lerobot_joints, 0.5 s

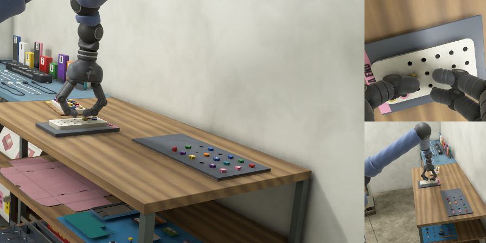R joints -37 129 15 109 -51 23 34, 677 -524 43, 0 8 -100, -18 98 8, 16, tips 0 -20 159, 15 19 160, -15 18 160. Torso joints 612. Base. Camera -1001 -502 429, 95 -20 -22, -18 -98 9
{"j1.pos": -37.0, "j2.pos": 128.8, "j3.pos": 15.4, "j4.pos": 108.6, "j5.pos": -50.9, "j6.pos": 22.9, "j7.pos": 34.0, "grip.pos": 10, "thumb_x.pos": 0.0, "thumb_y.pos": -19.8, "thumb_z.pos": 158.6, "index_x.pos": 15.2, "index_y.pos": 18.8, "index_z.pos": 160.5, "middle_x.pos": -15.2, "middle_y.pos": 18.4, "middle_z.pos": 159.9, "t1.pos": 612.0, "forward.pos": 0.0, "left.pos": 0.0, "turn_left.pos": 0.0}

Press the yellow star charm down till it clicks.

{"j1.pos": -39.2, "j2.pos": 128.6, "j3.pos": 15.6, "j4.pos": 108.2, "j5.pos": -49.5, "j6.pos": 21.8, "j7.pos": 34.1, "grip.pos": 10, "thumb_x.pos": 0.0, "thumb_y.pos": -19.6, "thumb_z.pos": 158.6, "index_x.pos": 15.2, "index_y.pos": 18.5, "index_z.pos": 160.3, "middle_x.pos": -15.2, "middle_y.pos": 17.9, "middle_z.pos": 160.2, "t1.pos": 611.8, "forward.pos": 0.1, "left.pos": -0.1, "turn_left.pos": 0.0}
